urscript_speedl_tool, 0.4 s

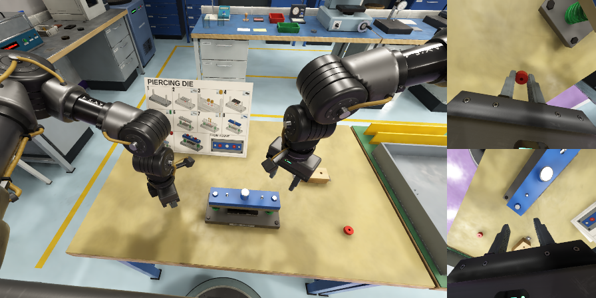R 164 446 278, 0 100 0, -75 0 66, 50. L -165 562 274, 0 100 0, 43 0 -90, 25. Base. Camera 629, 0 75 66, 100 0 0

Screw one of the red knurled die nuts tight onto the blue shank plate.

speedl(in_tool([-0.060, -0.122, 0.058, 0.01, 0.00, -1.26]), a=5) # right
rq_move(139) # right
speedl(in_tool([-0.001, 0.000, -0.003, 0.00, 0.00, 0.00]), a=5) # left
rq_move(255) # left
set_base([0.000, 0.000, 0.000])
